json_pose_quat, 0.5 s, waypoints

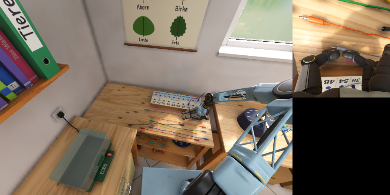R 669 -215 12, 0 17 -99, 1 99 17, 5, tips 0 -15 158, 30 125 157, 0 13 160, -30 123 159. Base. Camera 21 207 934, 70 4 -72, 5 -100 0
{"arm": {"position": [0.669, -0.215, 0.012], "rotation": [0.001, -0.006, -0.996, -0.086], "gripper": 0.005, "thumb": [0.000, -0.015, 0.158], "index": [0.030, 0.125, 0.157], "middle": [0.000, 0.013, 0.160], "ring": [-0.030, 0.123, 0.159]}, "base": [0.000, 0.000, 0.000]}

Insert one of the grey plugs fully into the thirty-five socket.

{"arm": {"position": [0.633, -0.209, 0.012], "rotation": [0.000, -0.006, -0.996, -0.086], "index": [0.030, 0.124, 0.157], "ring": [-0.030, 0.125, 0.157]}}
